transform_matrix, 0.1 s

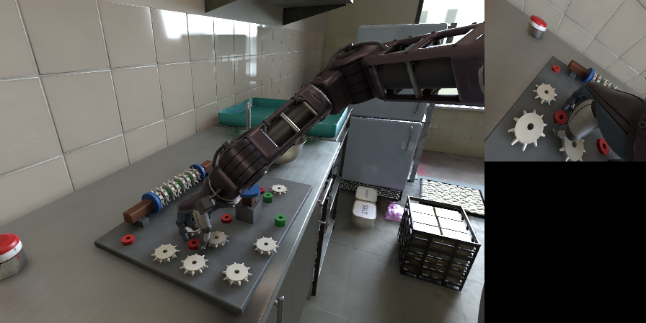R 505 -56 28, -1 12 -99, 100 9 0, 18, tips 13 18 104, 13 61 105, 5 37 61, -8 34 53, -18 33 48. Base. Camera 156 186 372, 62 -68 -40, -74 -67 -1
matrix: -0.087 0.996 -0.013 0.505 0.988 0.088 0.125 -0.056 0.125 -0.002 -0.992 0.028; gripper: 0.018; thumb: 0.013 0.018 0.104; index: 0.013 0.061 0.105; middle: 0.005 0.037 0.061; ring: -0.008 0.034 0.053; little: -0.018 0.033 0.048
base: 0.000 0.000 0.000

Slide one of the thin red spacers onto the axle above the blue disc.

matrix: -0.085 0.996 -0.022 0.506 0.957 0.088 0.275 -0.057 0.276 0.002 -0.961 0.028; gripper: 0.019; middle: 0.005 0.037 0.062; ring: -0.008 0.034 0.054; little: -0.018 0.033 0.049
